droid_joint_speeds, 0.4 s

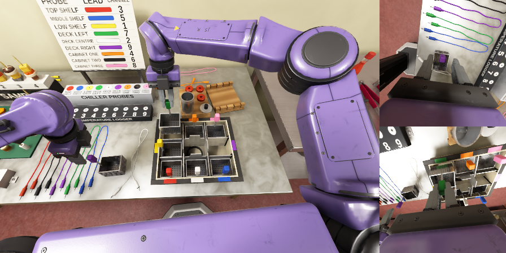R joints 116 5 69 72 97 106 29, 483 33 219, -20 1 -98, -6 -100 0, 16. L joints 144 80 42 139 -45 -120 6, 344 311 168, -1 20 -98, 100 0 -1, 46. Torso joints 700. Base. Head -6 57. Camera 120 -7 622, 54 -5 -84, -10 -100 0

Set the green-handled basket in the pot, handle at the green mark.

[-0.19, 0.01, -0.04, 0.02, -0.01, -0.14, 0.05, 1.00, -0.22, 0.00, -0.09, 0.01, -0.39, 0.27, -0.09, 0.51, 0.000, 0.000, 0.000, 0.000, 0.00, 0.00]
